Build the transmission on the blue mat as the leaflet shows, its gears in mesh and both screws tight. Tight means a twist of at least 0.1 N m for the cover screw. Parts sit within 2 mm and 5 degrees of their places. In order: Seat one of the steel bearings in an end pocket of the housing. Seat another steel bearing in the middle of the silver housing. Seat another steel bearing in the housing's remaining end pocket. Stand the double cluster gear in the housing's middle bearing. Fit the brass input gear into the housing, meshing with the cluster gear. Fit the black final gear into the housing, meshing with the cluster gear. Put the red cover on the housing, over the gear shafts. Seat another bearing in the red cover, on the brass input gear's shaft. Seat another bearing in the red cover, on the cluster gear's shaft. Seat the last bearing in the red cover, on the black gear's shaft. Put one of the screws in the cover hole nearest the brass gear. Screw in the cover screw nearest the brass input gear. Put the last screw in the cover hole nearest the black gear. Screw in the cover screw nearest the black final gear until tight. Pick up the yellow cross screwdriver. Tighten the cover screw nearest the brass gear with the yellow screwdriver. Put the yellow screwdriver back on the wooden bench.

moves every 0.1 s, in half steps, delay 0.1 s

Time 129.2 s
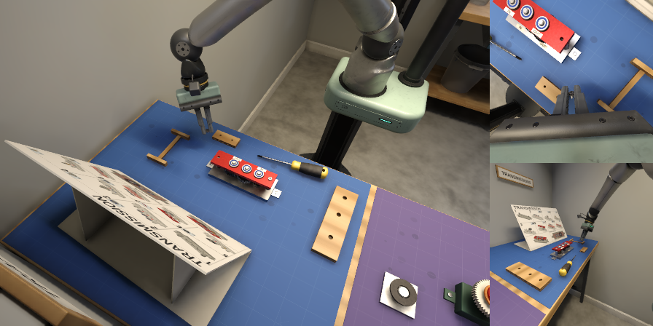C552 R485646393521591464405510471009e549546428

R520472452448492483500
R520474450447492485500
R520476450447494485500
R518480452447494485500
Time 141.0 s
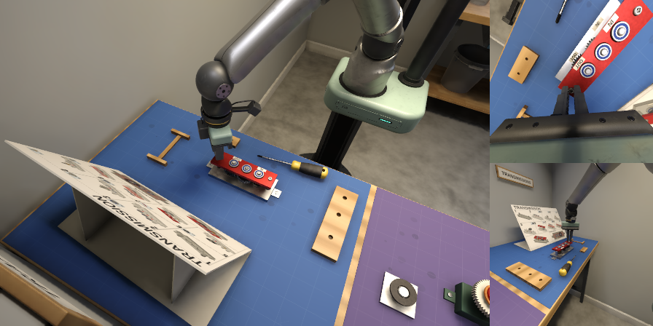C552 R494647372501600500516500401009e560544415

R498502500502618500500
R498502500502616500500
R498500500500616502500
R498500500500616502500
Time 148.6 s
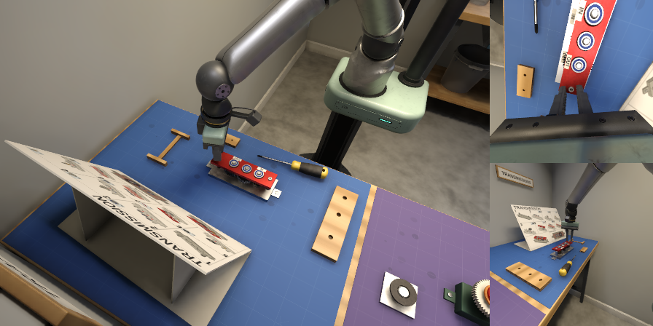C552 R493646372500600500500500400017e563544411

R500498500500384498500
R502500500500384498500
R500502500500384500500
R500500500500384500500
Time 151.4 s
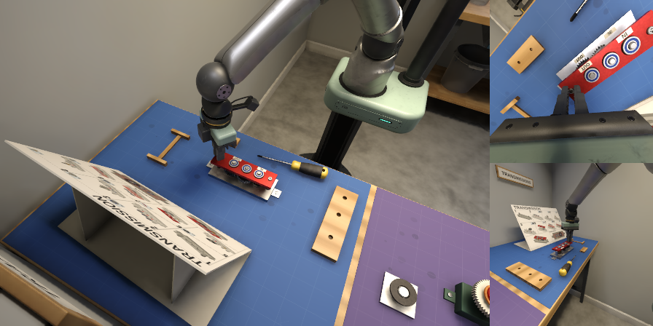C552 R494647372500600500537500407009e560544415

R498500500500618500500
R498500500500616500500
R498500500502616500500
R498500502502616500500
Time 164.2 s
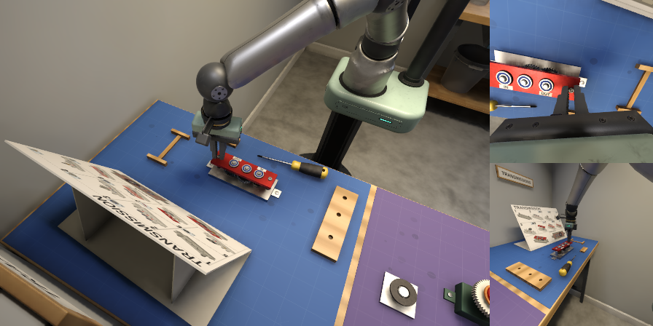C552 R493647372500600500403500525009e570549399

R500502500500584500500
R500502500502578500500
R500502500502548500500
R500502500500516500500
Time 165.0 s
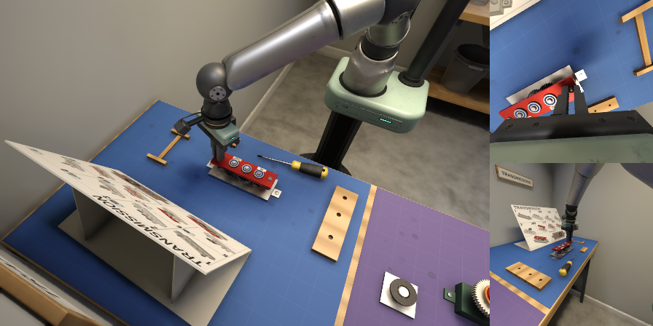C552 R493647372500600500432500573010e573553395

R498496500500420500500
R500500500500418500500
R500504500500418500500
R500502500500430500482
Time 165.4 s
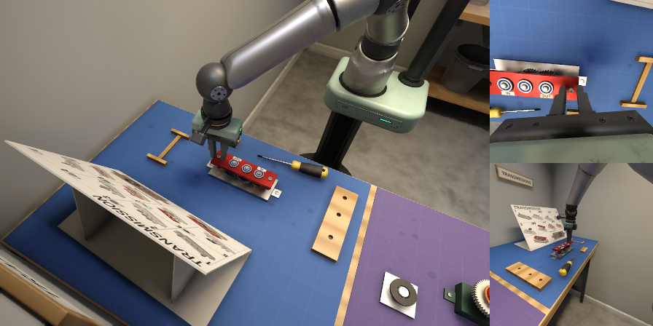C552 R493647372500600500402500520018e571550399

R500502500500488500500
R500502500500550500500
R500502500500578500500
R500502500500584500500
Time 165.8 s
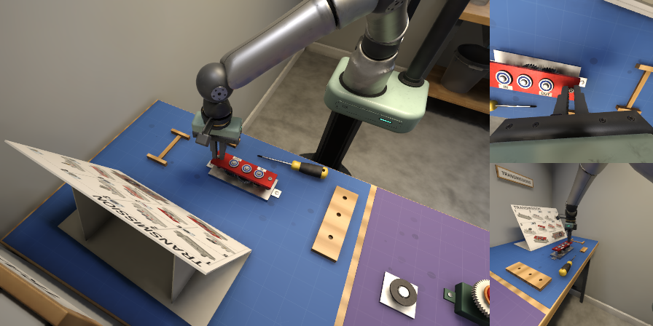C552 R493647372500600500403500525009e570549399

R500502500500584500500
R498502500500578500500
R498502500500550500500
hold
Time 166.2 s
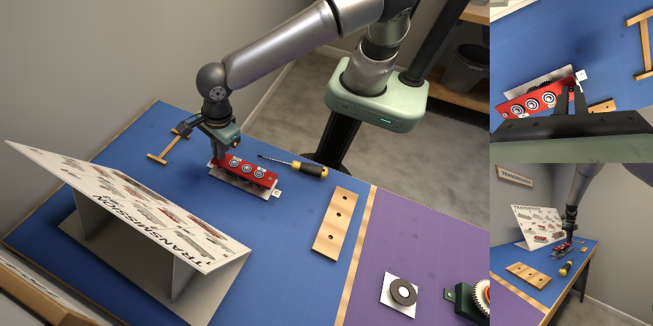C552 R494647372501600500432501573009e573552395

R496502498500504502500
hold
R500500500500500500500
hold
hold
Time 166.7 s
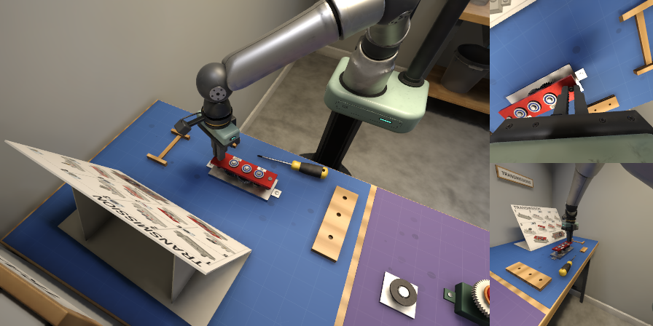C552 R494647372501600500435500576009e573553395

hold
R498500500500500500510
R498500500500500500509
hold
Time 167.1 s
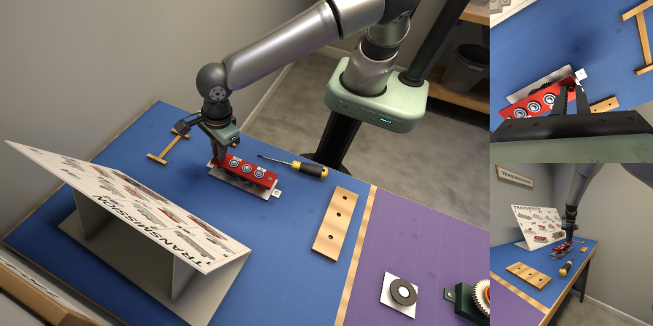C552 R494647372501600500435500576014e573553395

hold
hold
R500482500
R500460498500498502530
R508460499501478504500
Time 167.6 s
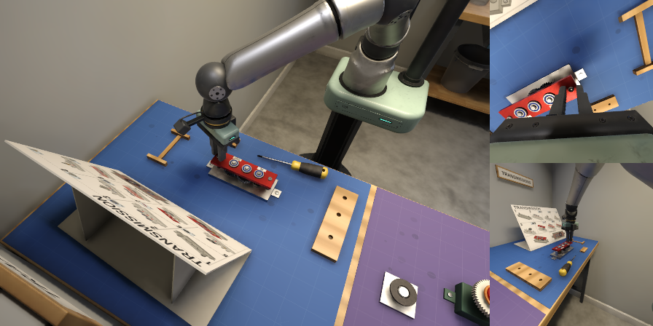C552 R494646372501600500435500576018e573552395

R518476500503452508500
R526488499505438509500
R531492498507432509500
R530496500509432509500
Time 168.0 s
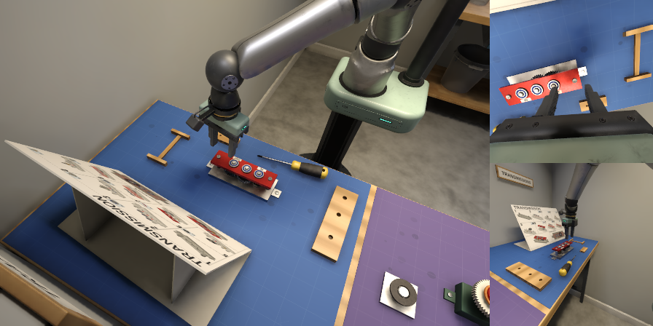C552 R496640372496600501419496558048e579545398

R530496500511432509500
R530498500513432508500
R530500500515432508500
R530500500515432508500
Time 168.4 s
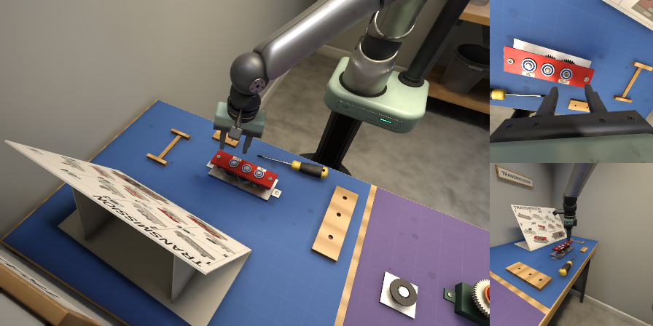C552 R504639372487599505401486501048e586539401

R528498500515432506500
R528500500517432506500
R530500500519434506500
R531500498522434505500
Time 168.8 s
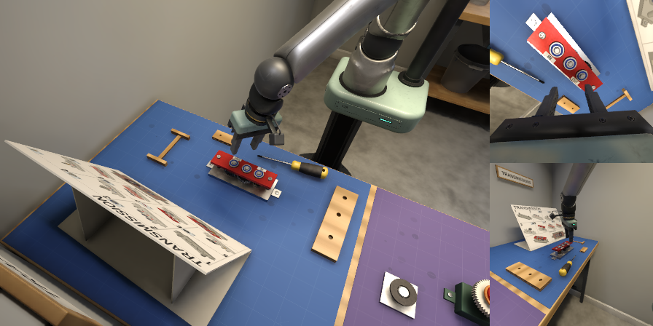C552 R510639372478597508415484449048e591534405

R528502500524434503500
R530502500526434503500
R530502500526436503500
R530500500526436503500
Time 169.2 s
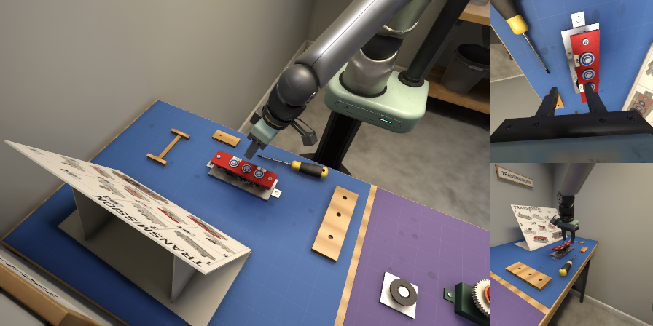C552 R517639372469595511452495412048e596531407

R530502500528436503500
R530502500530438502500
R528502500530438502500
R528502501532440502500
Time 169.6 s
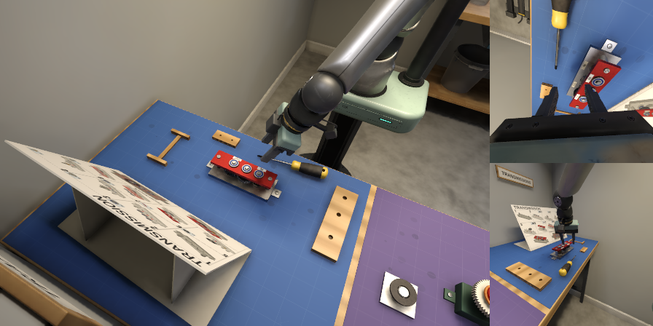C552 R524639372461591514500515401048e601529409

R530504500534440500500
R531504498536440499500
R530502502536442500500
R530504500536442500500
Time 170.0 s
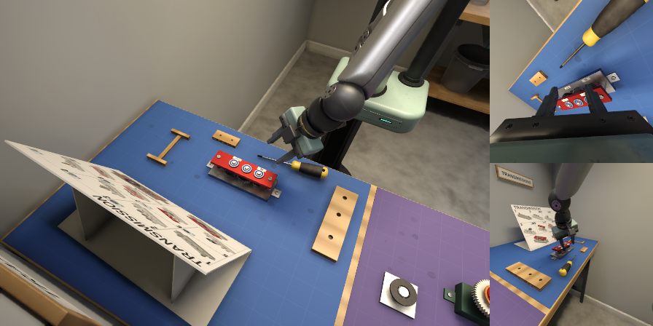C552 R530640372454587517544539419048e605528409

R530504500538442499500
R528504500541444497500
R530504500543444497500
R530504500543444497500
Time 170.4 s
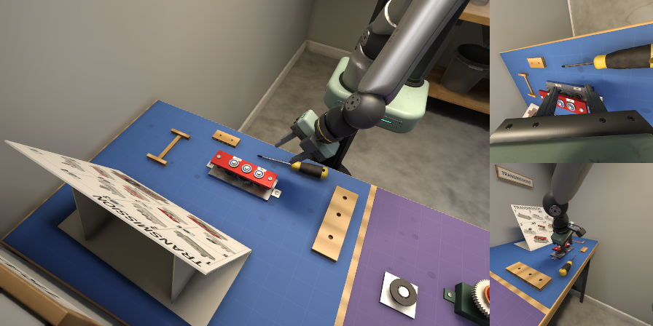C552 R536641372447583519570555454048e608528409

R530504500543446497500
R528506501545448498500
R528506500547448496500
R531506498547450496500
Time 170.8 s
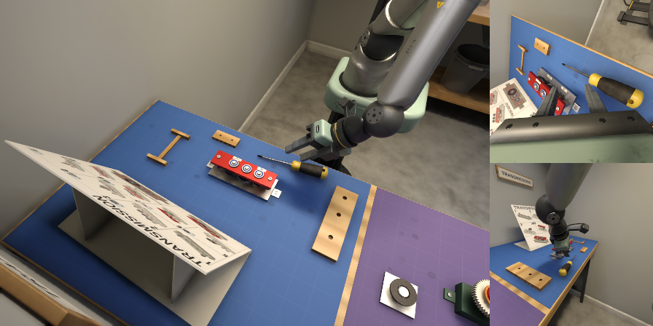C552 R544642372439576522579559514048e611528408

R530506500547450496500
R530508500549452494500
R530508500551452494500
R528508500549456496500
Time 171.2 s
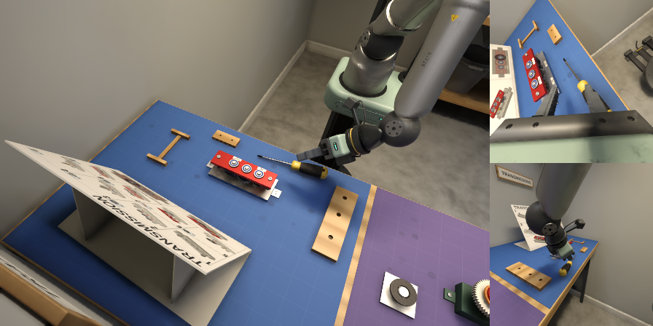C552 R551643372433570524566542562048e613529406

R526508501547460496500
R520510500539466495500
R516510500531474496500
R512510500523482497500
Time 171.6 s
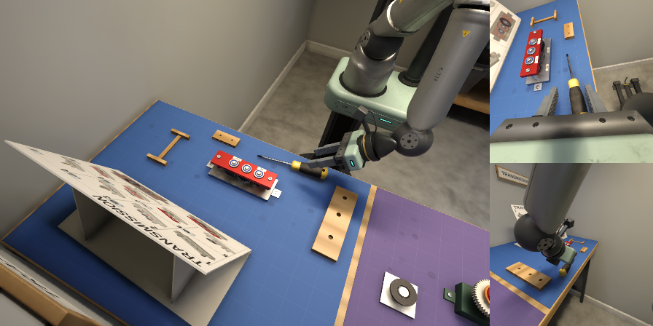C552 R556645372428564526545515588048e615532403

R508510499514488498500
R504506500508494499500
R502502500
hold
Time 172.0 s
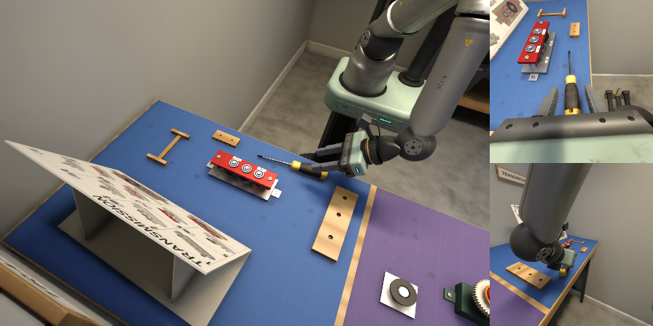C552 R558647372426562526534500594048e616533401

hold
R500518498
R498538498
R498544498
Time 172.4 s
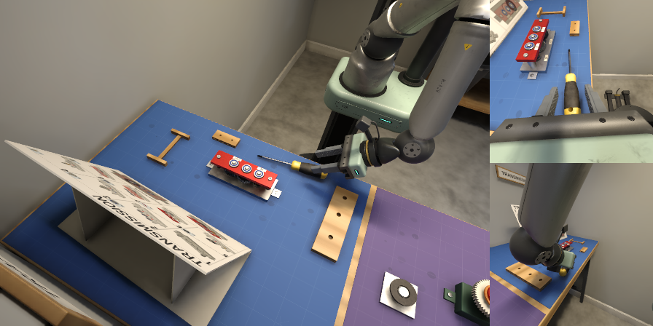C552 R558649371426562526533500594048e616534400

R500538500
R500528500
R500518500500500500460
R500508500500500500460
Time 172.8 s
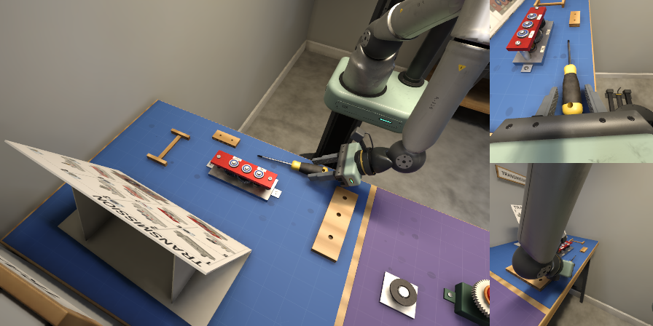C552 R558657371426562527534500594048e616540394

R500502500500500500460
R500502500500500500490
R500498500500500500490
R500480500498500500490
R498460500496500500500
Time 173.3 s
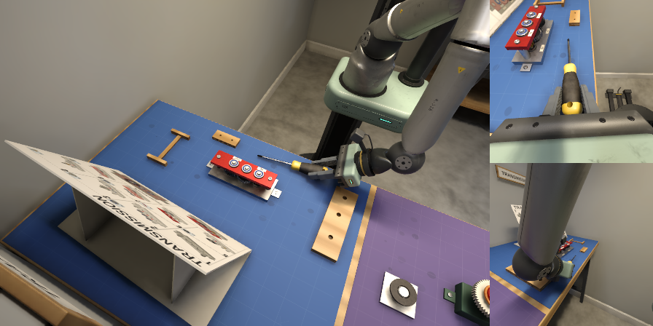C552 R558658371426562527534500594032e616541393

R489446495480508500500
R479438489462518497500
R473438487452524496500
R471444486450526496500
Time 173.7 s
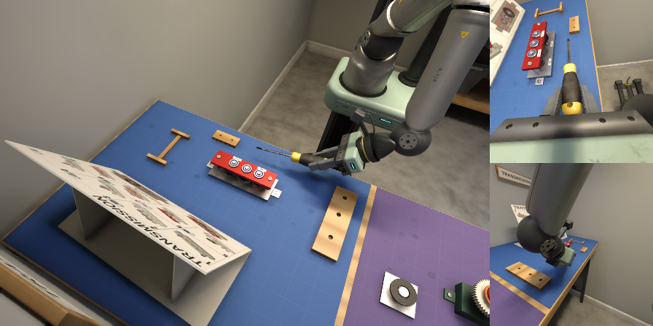C552 R556647370428566521540514591032e614532403

R474448485450526494500
R471448486451526492500
R471448486451528492500
R472450484453530490500
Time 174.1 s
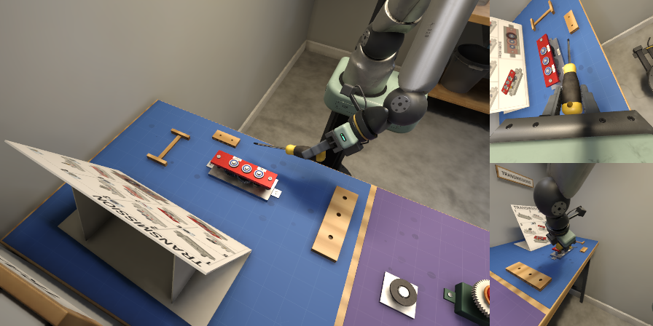C552 R549633366436576506560546565032e611523418

R472452484453530488500
R471452486453530486500
R471454486456530484500
R471454486456532482500
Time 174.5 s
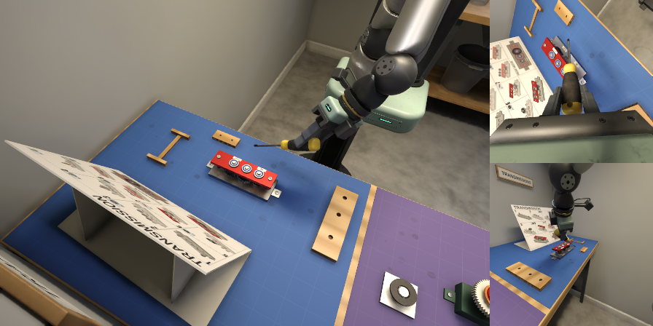C552 R542623363443582491577556530032e608518429

R472454484456532480500
R473454487456532478500
R473458487459532477500
R471458486461532477500
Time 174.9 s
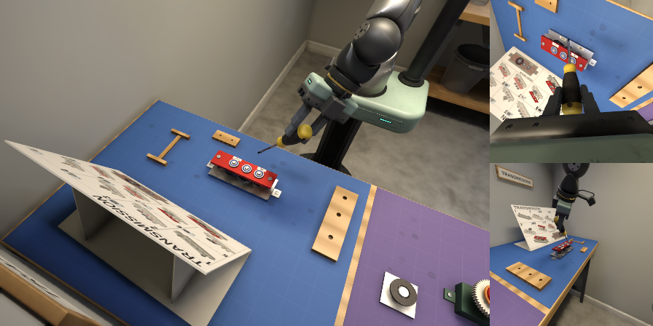C552 R536613360453585476588546491032e606515438

R472458484461532475500
R472460484461532473500
R473466487465530471500
R477474487469526474500
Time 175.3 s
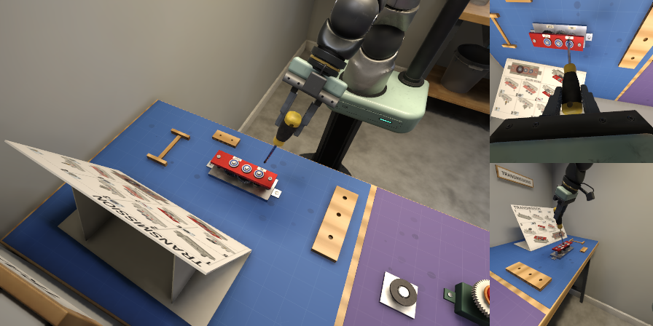C552 R530604357462584461588521458032e604514442

R483490490476520481500
R489508495484514486500
R494518497
R498518500498502498500
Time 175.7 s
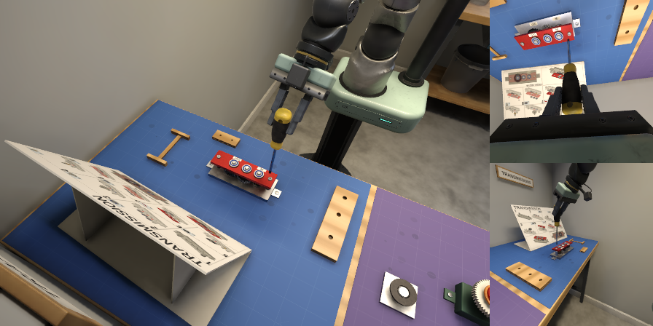C552 R526603355467582453583501444032e601515443

R500512500
hold
hold
hold
R502504498500496498500
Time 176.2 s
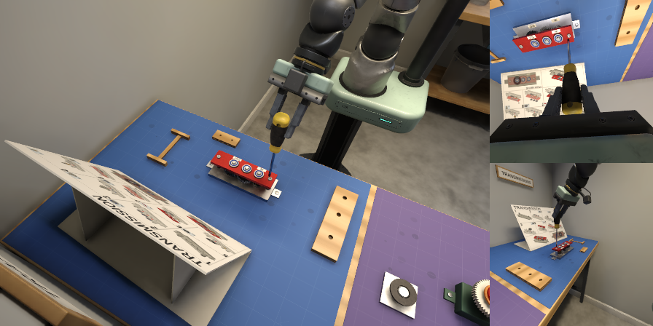C552 R526605355468582453583500444032e600515441

R502510498502492496500
R500512500502494498500
R500510500
R500508500
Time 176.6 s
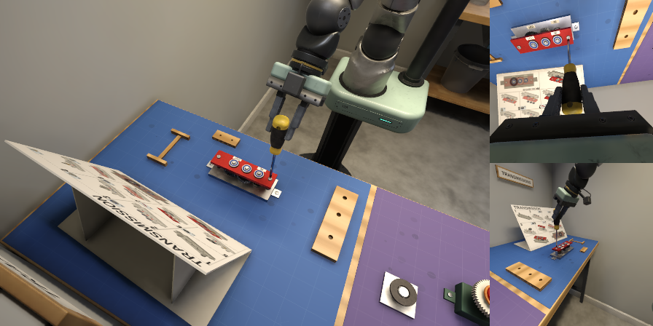C552 R526607355471583452585500447032e598515441

R500508500500502500500
R500506500500516500500
R498508502500532500500
R498508502500544500500
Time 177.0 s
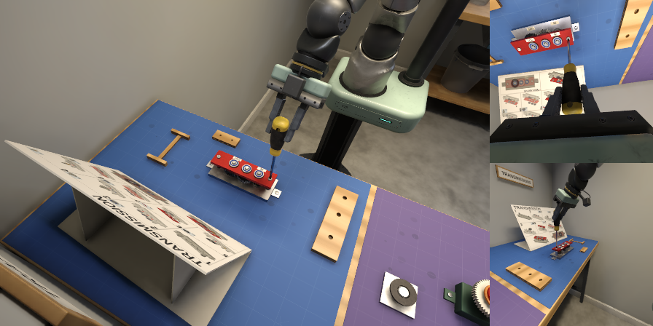C552 R526608355470583453584499445032e599515440

R500506502500550498500
R500506500500552498500
R498506502500552498500
R498506502500548500500
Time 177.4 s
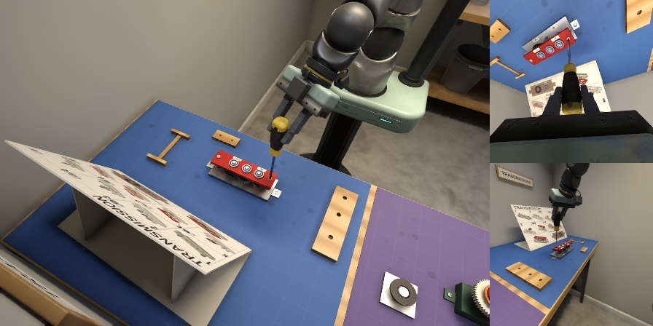C552 R526608355454583468558500418032e606516434

R500506502500542500500
R500506502498526500500
hold
hold
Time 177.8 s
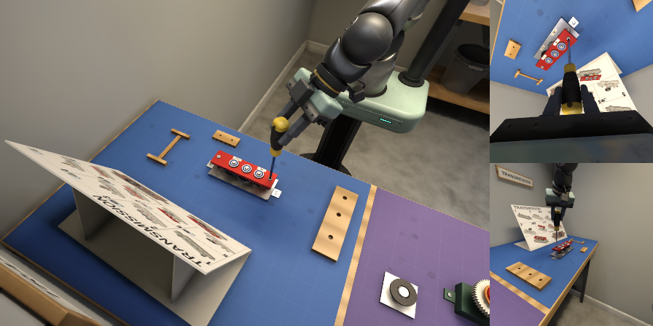C552 R526608355447582481534500406032e611518427

hold
R498502500500498498500
R498498500500490498500
R500492500
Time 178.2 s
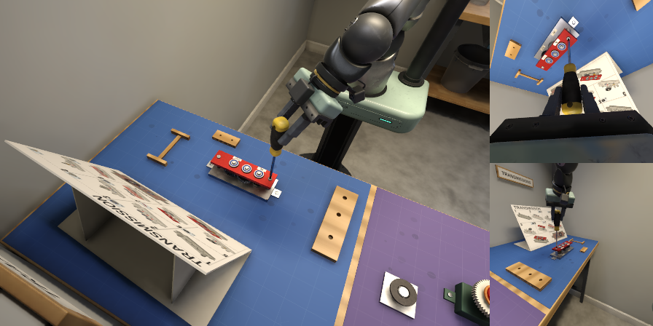C552 R526608355447583481534500406032e610518427

R500484500
R496474501
R483466508500504500500
R459470523500514500500
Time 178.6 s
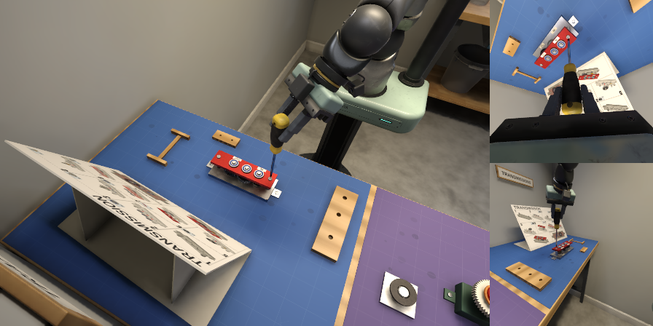C552 R526605355448583479538500407032e609517430

R433478534500522498500
R416488542500526498500
R412496543500528500500
R416502542500528502500e477520457
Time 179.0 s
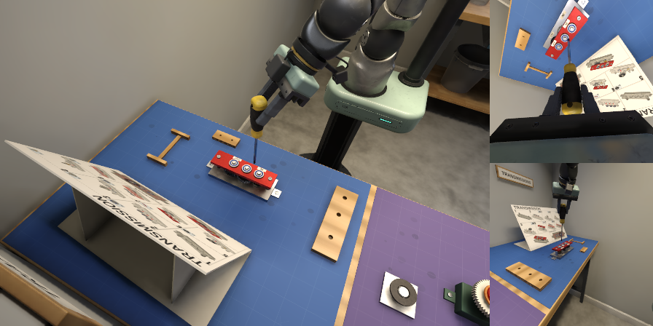C552 R515600361447584485526500403032e606518428

R425508539500526502500
R440514531500520502500
R455520525500514502500
R474520513500508502500
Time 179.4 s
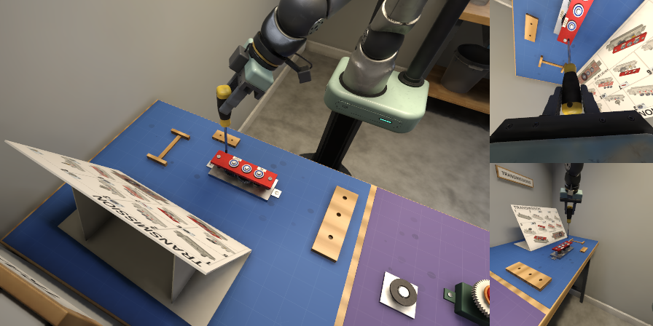C552 R496601371445583497505500400032e600523419

R491518505
hold
R500502500
hold
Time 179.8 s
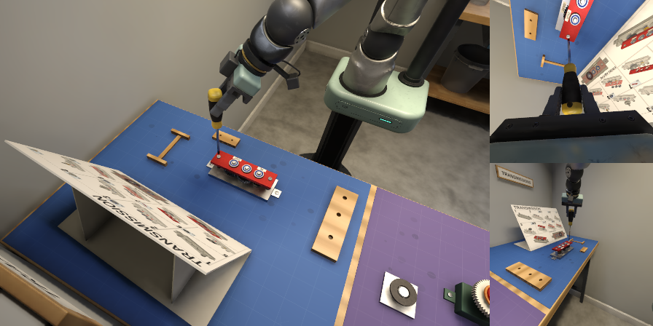C552 R492605372444583499501499400032e598525416

hold
R500502500500506500500
R500504500502512502500
R500508500
R502508500500502500500
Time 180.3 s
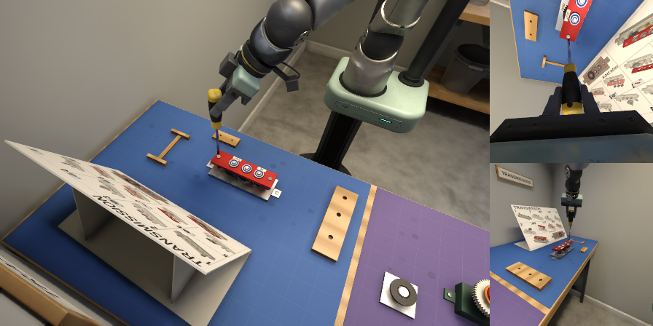C552 R492605372444583502497500400032e598526414

R500508502
R500510500
R500508500
R500506500500504500500
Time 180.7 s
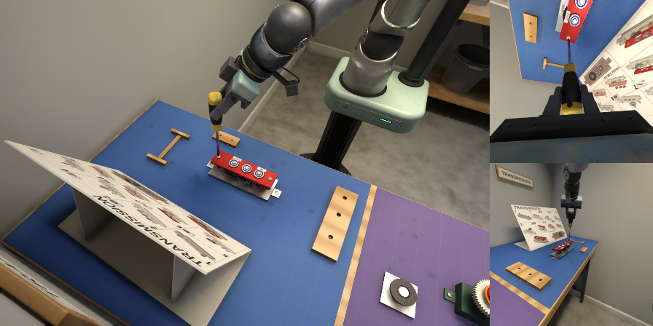C552 R492607372444583502496500400032e598526413

R500508500500518500500
R500508500502532500500
R500508500502542500500
R500508502500550500500
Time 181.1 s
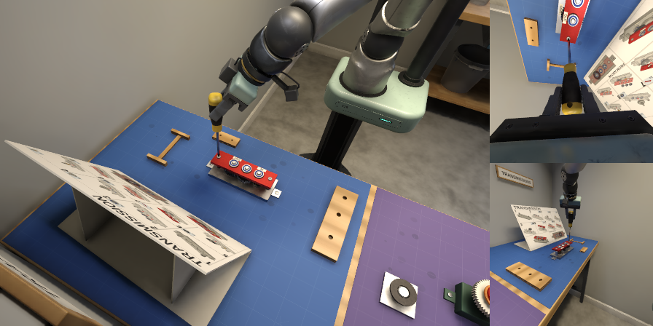C552 R492608372444583510483500402032e599529409

R500508504500552500500
R500508502500552500500
R502508502500548502500
R502508502500542502500
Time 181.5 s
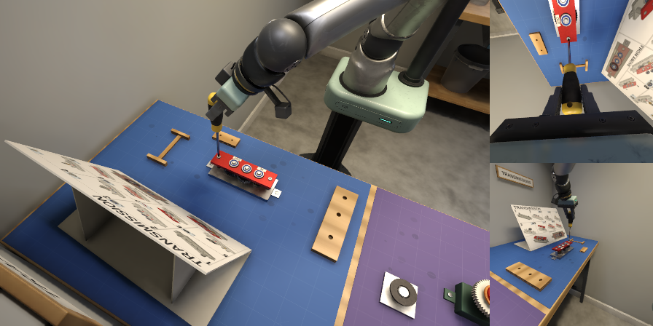C552 R492608373452583529448500414032e597538398

R500508502500528502500
hold
hold
R498504500500496500500
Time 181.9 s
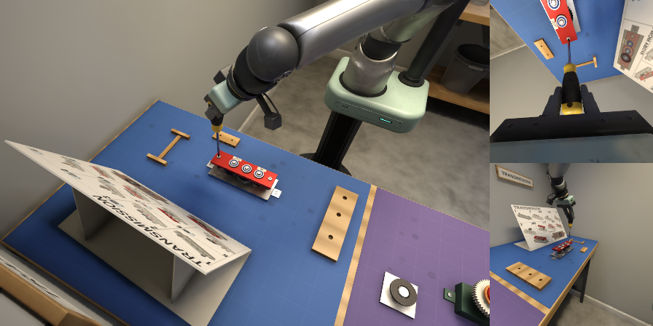C552 R493608373458583538434500425032e595543394

R498500500500490500500
R500494500500490500500
R500486500
R504478500502494500500
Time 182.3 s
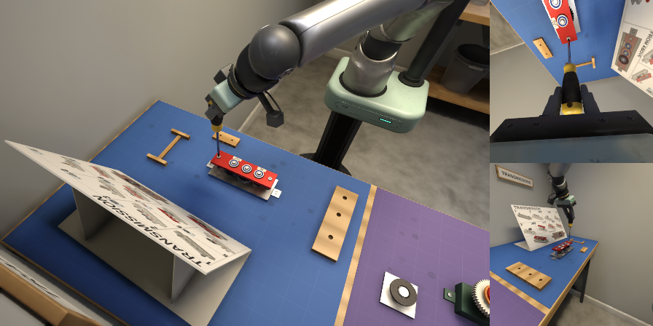C552 R493608373457583536437500422032e596541395

R510474501506488497500
R520488500515474492500
R531506498522460489500
R538518499526452487500
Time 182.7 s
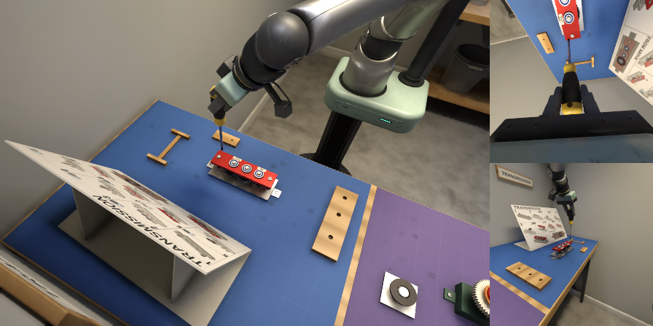C552 R495603373455582535447507416032e598538398

R542522499528448485500
R543526497530448486500
R540526499530450486500
R540528499532450486500
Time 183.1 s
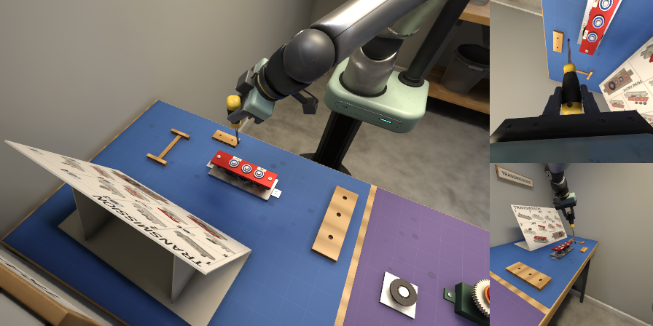C552 R503608373451580534479527406032e604533402

R540528499532450486500
R543528497532450486500
R540528499534452486500
R540530499534452486500
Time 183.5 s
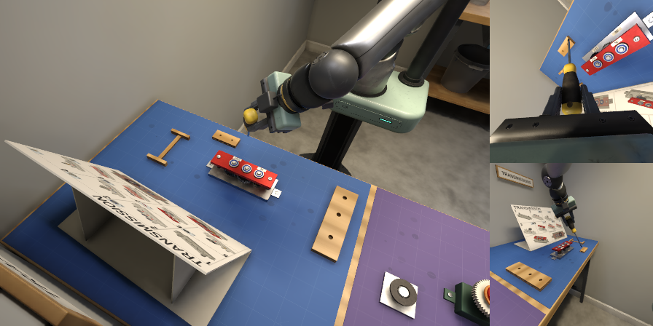C552 R513615372445577532524552418032e608530405

R540530499534452486500
R540530501534452486500
R542530499536452486500
R542530499538454489500
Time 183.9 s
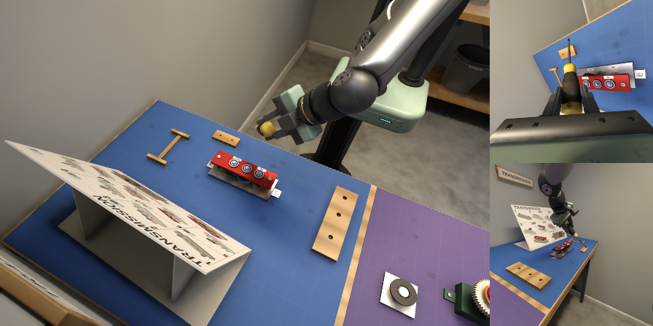C552 R521620372442575531553564444032e611529407

R541530497538454489500
R541532497538454489500
R540532499538454489500
R540532499540456489500
